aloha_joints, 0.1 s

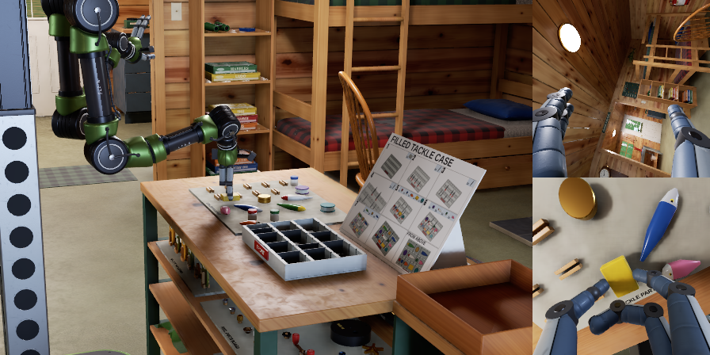R joints -5 -2 108 33 -85 123, 474 -133 44, 0 -3 -100, -43 -90 3, 9, tips 0 -25 146, 12 24 147, -12 -22 98. L joints 48 -6 143 0 -70 0, 410 587 432, 64 71 29, 19 22 -96, 126, tips 0 75 145, 12 -74 147, -12 -74 147. Torso joints 685. Base. Camera -250 -2331 718, 35 90 -26, 93 -36 1
[0.841, -0.110, 2.502, 0.004, -1.222, -0.004, 1.00, 0.000, 0.075, 0.145, 0.012, -0.074, 0.147, -0.012, -0.074, 0.147, -0.082, -0.036, 1.886, 0.568, -1.479, 2.149, 0.07, 0.000, -0.025, 0.146, 0.012, 0.024, 0.147, -0.012, -0.022, 0.098, 0.685, 0.000, 0.000, 0.000]

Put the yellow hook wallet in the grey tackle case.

[0.841, -0.110, 2.502, 0.004, -1.222, -0.004, 1.00, 0.000, 0.075, 0.145, 0.012, -0.074, 0.147, -0.012, -0.074, 0.147, -0.065, -0.026, 1.944, 0.566, -1.538, 2.186, 0.00, 0.000, -0.020, 0.145, 0.012, 0.018, 0.145, -0.012, -0.022, 0.098, 0.685, 0.000, 0.000, 0.000]
